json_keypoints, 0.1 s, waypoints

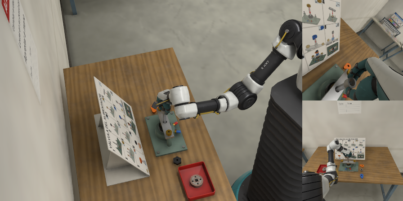R 511 -364 179, 0 -2 -100, -4 -100 2, 18, tips 15 31 124, 24 64 125, 7 64 125, -10 42 56, -22 41 51. Base. Camera 1062 681 1562, -28 -61 -74, -88 48 -5
{"arm": {"points": [510.9, -360.7, 298.6, 512.2, -344.5, 178.2, 510.8, -382.8, 179.1], "thumb": [14.9, 30.8, 123.6], "index": [24.0, 63.8, 124.8], "middle": [6.5, 64.3, 124.5], "ring": [-9.9, 42.2, 56.0], "little": [-21.7, 41.4, 50.8]}, "base": [0.0, 0.0, 0.000]}

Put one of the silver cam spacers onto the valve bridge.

{"arm": {"points": [511.3, -363.8, 237.9, 512.0, -351.9, 117.9, 511.2, -375.9, 117.9], "thumb": [16.2, 49.1, 117.6], "index": [22.6, 54.1, 122.0], "middle": [6.0, 54.1, 120.6], "ring": [-10.0, 42.5, 55.7], "little": [-21.1, 40.6, 51.4]}, "base": [0.1, 0.7, 0.000]}
